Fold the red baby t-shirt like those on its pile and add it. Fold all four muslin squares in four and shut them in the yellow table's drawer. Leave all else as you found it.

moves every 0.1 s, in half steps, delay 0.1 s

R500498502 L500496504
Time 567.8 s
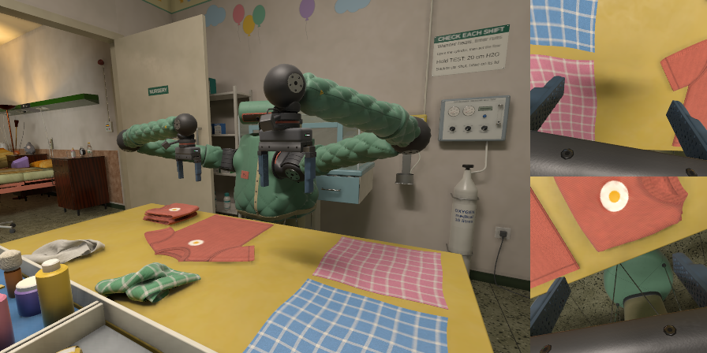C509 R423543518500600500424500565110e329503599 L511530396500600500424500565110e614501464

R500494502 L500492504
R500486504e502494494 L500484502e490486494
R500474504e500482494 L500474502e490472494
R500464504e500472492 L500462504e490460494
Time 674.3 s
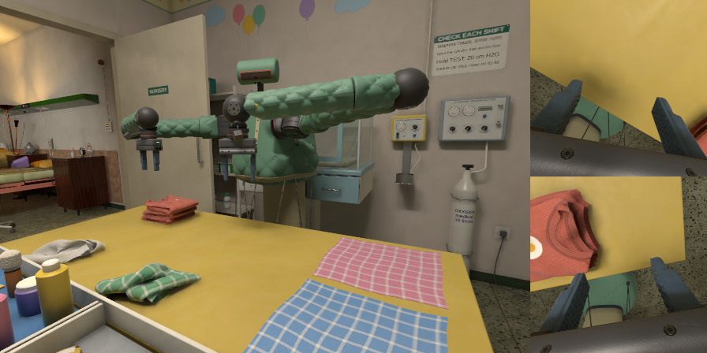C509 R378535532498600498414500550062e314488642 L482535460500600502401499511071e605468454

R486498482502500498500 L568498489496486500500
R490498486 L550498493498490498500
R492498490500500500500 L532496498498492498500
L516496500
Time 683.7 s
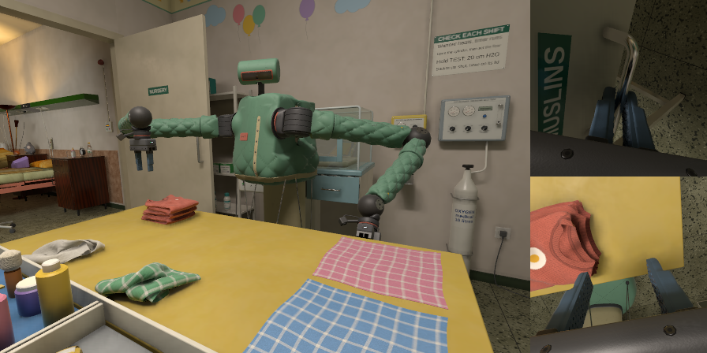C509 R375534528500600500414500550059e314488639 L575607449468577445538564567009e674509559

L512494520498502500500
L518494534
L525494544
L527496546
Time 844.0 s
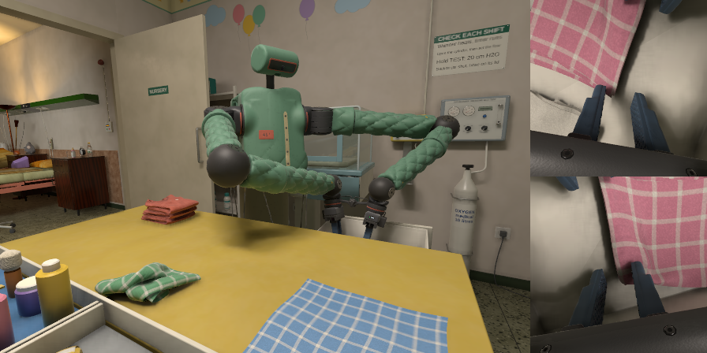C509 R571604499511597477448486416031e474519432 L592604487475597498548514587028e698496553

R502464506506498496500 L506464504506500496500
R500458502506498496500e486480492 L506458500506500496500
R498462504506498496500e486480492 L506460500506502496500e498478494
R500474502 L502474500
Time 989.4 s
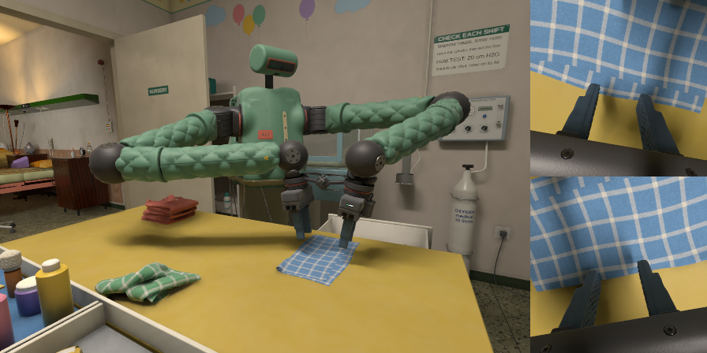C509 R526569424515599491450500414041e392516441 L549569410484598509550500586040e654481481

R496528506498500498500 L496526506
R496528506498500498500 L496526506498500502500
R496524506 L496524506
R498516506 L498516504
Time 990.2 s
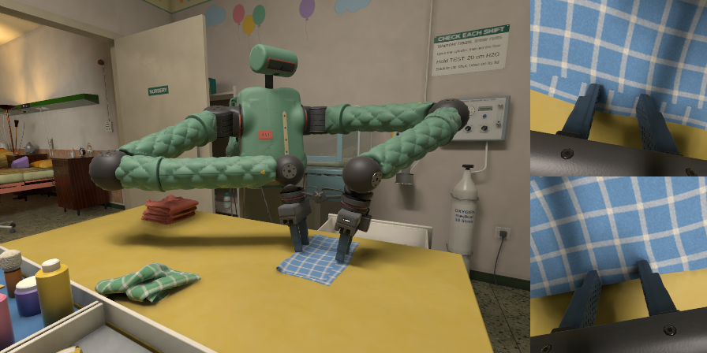C509 R525578426516598491450500414041e390521444 L548578411484598509550501586040e653487480

R500500502 L500500502
R500502500 L500502502
R502504500 L500504504
R502504502500500500495 L500504502500500500493
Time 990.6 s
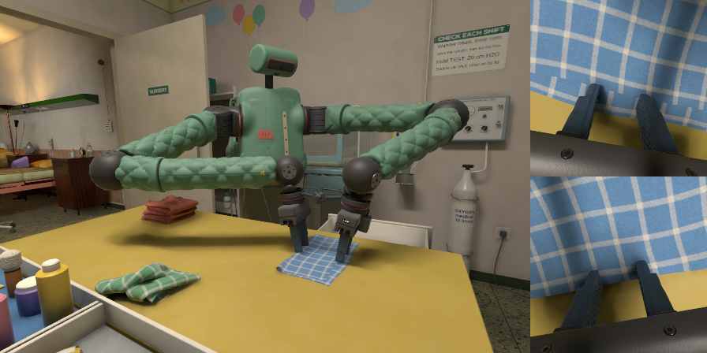C509 R524579425516598491450500414038e390521444 L548579411484598509550501586040e653487480

R502504502 L500502502
R500504502
hold
R502506502 L498502502
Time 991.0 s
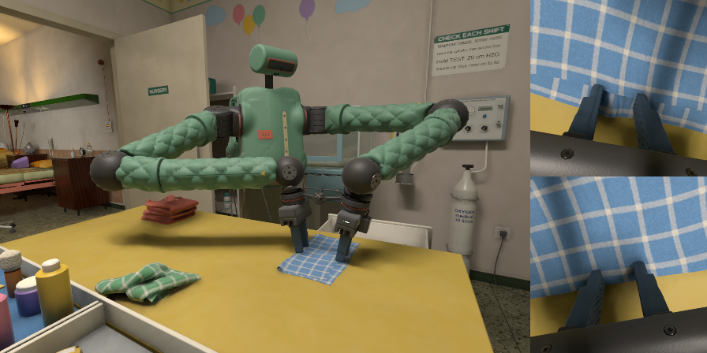C509 R525579425516598491450500414033e391522444 L548579411484598509550500586033e653487480

L498504502500500500497
R500504502
hold
R500504502500500500492 L500504502500500502494
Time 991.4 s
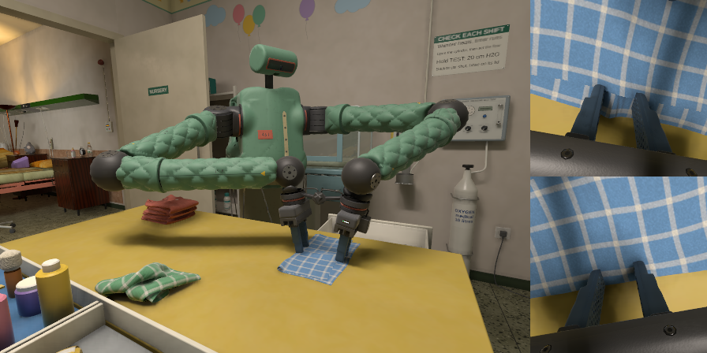C509 R525579425516598491450500414033e391522444 L548579411484598509550500586031e653487480

hold
L500502502
hold
R500504502500500500493 L500504502500500500493
hold
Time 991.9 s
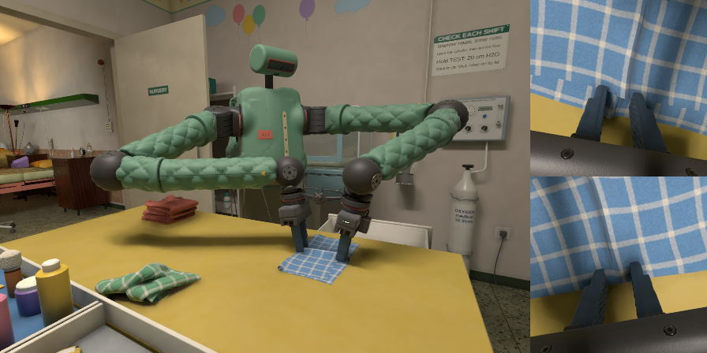C509 R525579425516598490450500414026e391522444 L548579411483598509550500586025e653488480

R500504504500500500492 L500502502500500500493
hold
R502504502500500500494 L500504502498502500494
R502504502500500500494 L500504504498502500494
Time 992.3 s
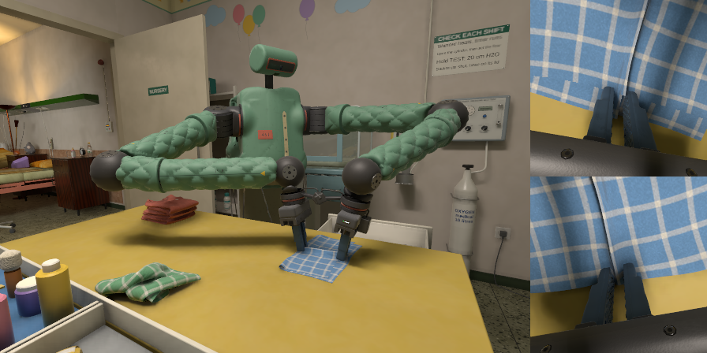C509 R525579425516598490450500414012e391522444 L548579411483598509550500586012e653488480

L502504504500500500500
R500504504
hold
hold
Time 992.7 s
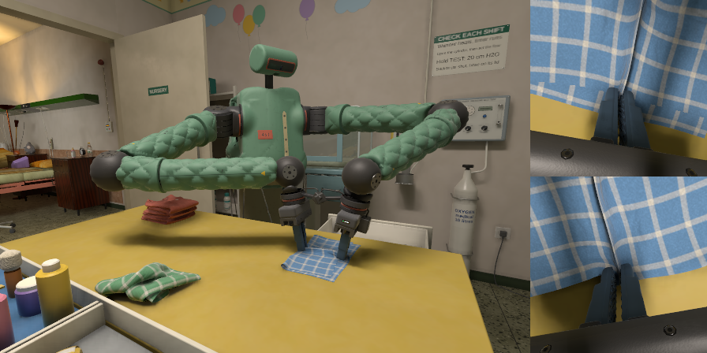C509 R525579425516598490450500414007e391522444 L547579411483598509551501586004e653488480

hold
hold
hold
hold
hold
hold
hold
hold
hold
hold
hold
hold
hold
hold
hold
hold
R500506502
hold
R500504502
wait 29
R500494502 L502494504
R500480502 L502480504
R500458502502502498500 L500458502500500498495
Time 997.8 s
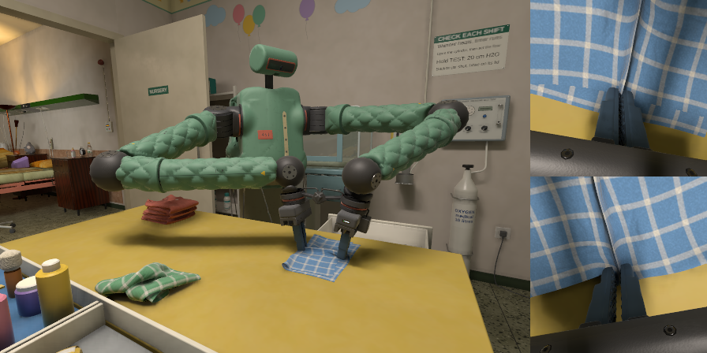C509 R525578425516598490450500414007e391522444 L548578412483598509551501586003e653488480

R500442504 L500442504502500498500
R500438504500500500495e504490494 L500438506e496476498
R500438504e508474490 L502438506e496474502
R502440504e508468488 L504438504e500476500
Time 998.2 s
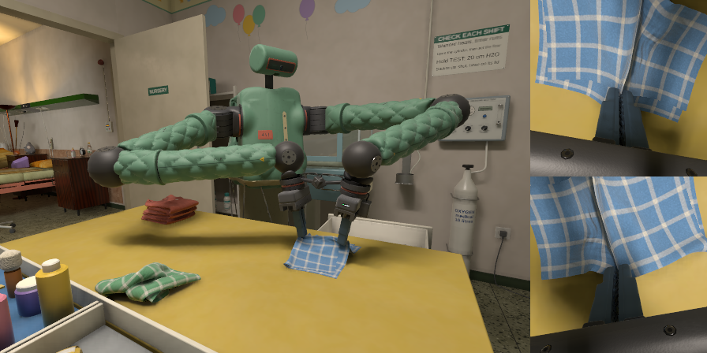C509 R525567425517598491449501414003e390518443 L548567412484598510551499586002e654483481

R502440504e508470488 L504440504e502480500
R506442510 L504440508e504484504
R508442514 L506442514e508482508
R514448524 L512448524e514480514
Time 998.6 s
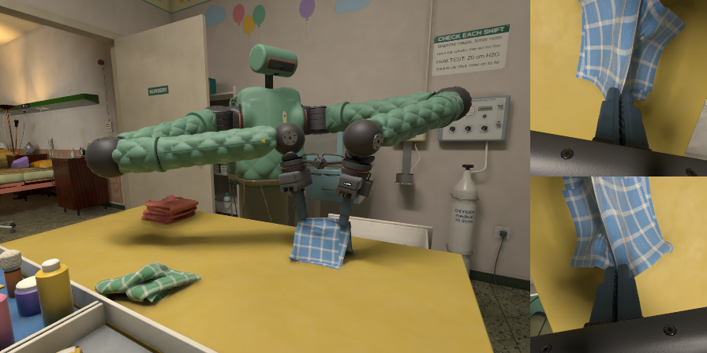C509 R525555426517598491449501414002e391511441 L548555413484598510551499586002e656476483

R520456534 L520456534
R524466542 L526466542
R529476548 L529476546
R529484550502500500500 L529486550
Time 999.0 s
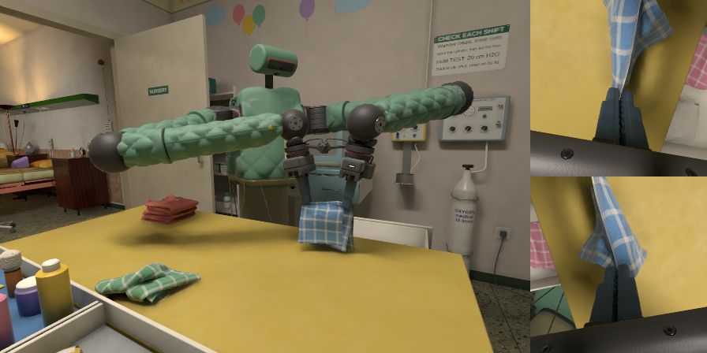C509 R530547433517598491449501414002e395508438 L553547420484598510551499586002e661471488

R531490552 L529492552502500498500
R529494554504500498500 L529494552504500498500e526500528
R529496552504498496500 L529496550504502498500e522498526
R525496546504498496500 L525496546504502498500
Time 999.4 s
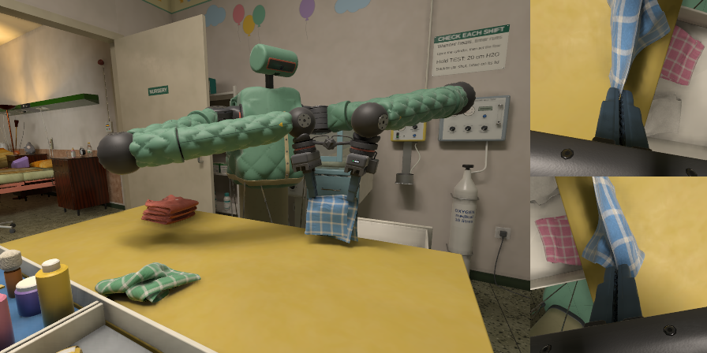C509 R536545444518598493449503414002e402508436 L559546430485598511551498586002e668471496

R520498538504498498500 L520496540504502498500
R514496528 L514496528504500498500
R508498520502500500500 L508498520
R502498512 L502498512502500498500
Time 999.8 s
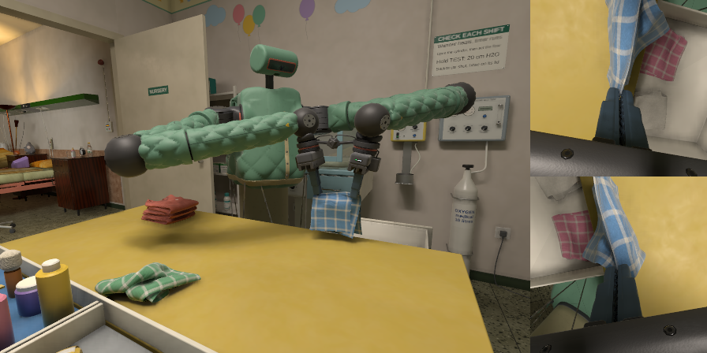C509 R540545451519598495450505413002e407510434 L563546437486598514551495586002e673470501

hold
R498498502
hold
hold
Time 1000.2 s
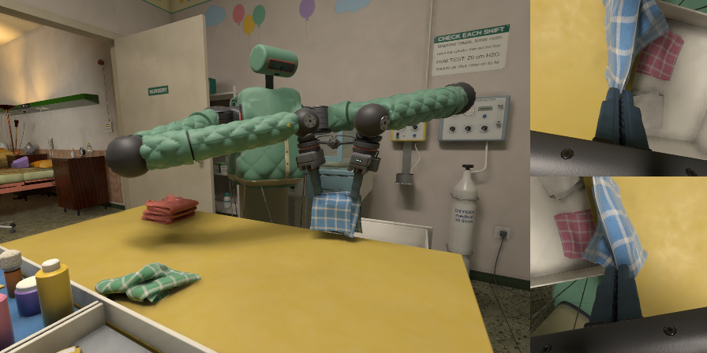C509 R541545451519598495450505413002e408511434 L564546438487598515551494586002e673470502

hold
R496498502
L496496500
hold
